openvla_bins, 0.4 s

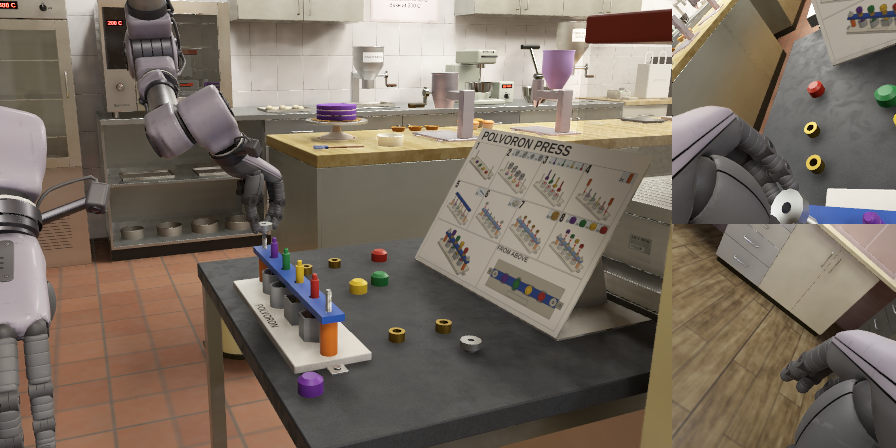R -245 146 519, 0 97 25, 36 24 -90, 96, tips 15 -12 123, 26 105 124, 5 106 125, -16 106 122, -40 102 103. L -125 -1 1110, 1 97 26, -55 22 -81, 22, tips 15 -28 124, 22 -65 125, 5 -64 125, -12 -42 57, -28 -40 51. Base. Camera 397, 0 -97 -25

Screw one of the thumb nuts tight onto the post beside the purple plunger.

128 128 128 128 128 128 255 128 128 128 128 128 128 128 128 128 128 128 128 128 128 128 129 129 128 128 128 128 18 128 128 128 128 128 128 128 128 128 128 127 127 128 127 128 128 128 128
